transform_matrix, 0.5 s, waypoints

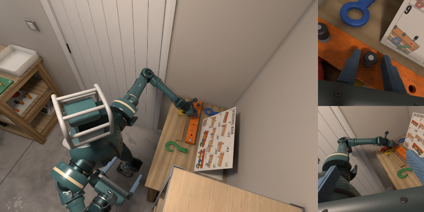R 287 -81 1345, -1 98 -20, 98 -3 -18, 110. L 416 606 914, 62 38 -68, 53 -85 0, 35. Base. Camera 440 -205 2063, -22 52 -83, 87 48 7
right matrix: 0.179 0.984 -0.011 0.287 0.203 -0.025 0.979 -0.081 0.963 -0.177 -0.204 1.345; gripper: 0.110
left matrix: 0.582 0.526 0.620 0.416 0.361 -0.851 0.382 0.606 0.729 0.001 -0.685 0.914; gripper: 0.035
base: 0.000 0.000 0.000

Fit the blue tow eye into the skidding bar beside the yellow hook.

right matrix: 0.179 0.984 -0.011 0.287 0.203 -0.026 0.979 -0.081 0.963 -0.177 -0.204 1.345
left matrix: 0.661 0.465 0.588 0.421 0.336 -0.885 0.322 0.620 0.670 -0.015 -0.742 0.949
